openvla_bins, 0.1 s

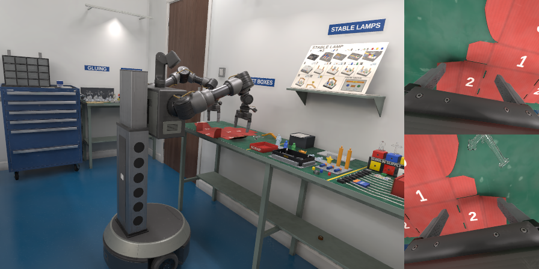R 272 -44 1804, -13 95 30, 57 32 -75, 110. L 89 -114 2050, -2 99 15, 59 13 -80, 110. Base. Camera 418, 7 -97 -23

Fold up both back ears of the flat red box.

127 133 138 126 128 126 254 135 136 127 130 128 130 255 128 128 128
